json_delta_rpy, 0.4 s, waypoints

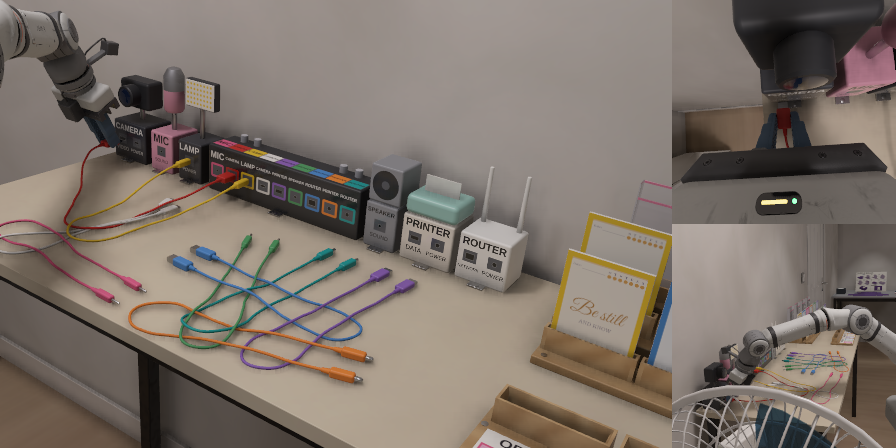R 812 180 48, 44 -15 -88, -32 -95 0, 19. Camera -368 -555 508, 89 21 -41, 27 -96 8

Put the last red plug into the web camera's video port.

{"arm": {"position": {"x": 9.7, "y": -3.8, "z": 0.5}, "rotation": {"roll": 0.0, "pitch": -0.1, "yaw": 0.0}, "grip": 0.00}}
